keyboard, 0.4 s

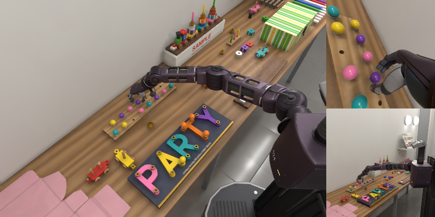R -133 946 786, 0 100 0, -100 0 10, 35, tips 12 15 105, 20 63 105, 5 62 105, -8 34 56, -18 33 50. Base. Camera 994, 0 79 61, 100 1 0

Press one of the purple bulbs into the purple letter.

> f1 x14 thumb 0 5 0 index 0 -7 0 middle 0 -7 0
